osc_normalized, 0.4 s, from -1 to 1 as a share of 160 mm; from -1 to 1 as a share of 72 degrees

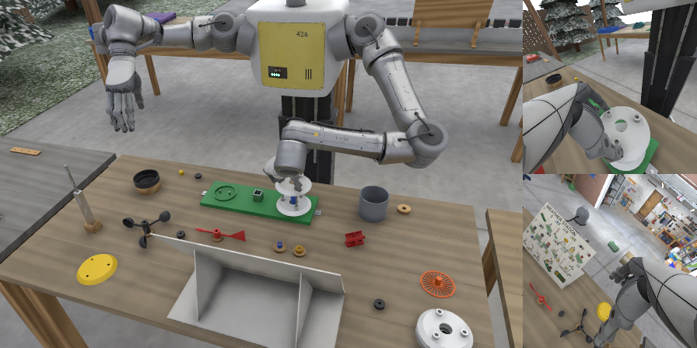R 566 -301 413, 0 0 -100, 97 26 0, 104, tips 9 -10 133, 25 112 135, 6 113 135, -11 113 131. L 392 57 131, -35 20 -91, 46 89 2, 48, tips 12 -8 134, 16 -96 135, 7 -48 68, -11 -46 61. Base. Camera 1284 326 847, -75 -30 -59, -32 94 -7

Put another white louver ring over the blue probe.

[0.000, 0.000, 0.000, 0.000, 0.000, 0.000, -1.00, 0.000, 0.000, 0.000, 0.000, 0.000, 0.000, 0.000, 0.000, 0.000, 0.000, 0.000, 0.000, -0.001, -0.001, -0.095, 0.000, 0.000, 0.000, 0.38, 0.000, 0.000, 0.000, 0.000, 0.000, 0.000, 0.000, 0.000, 0.000, 0.000, 0.000, 0.000, 0.000, 0.000, 0.000]
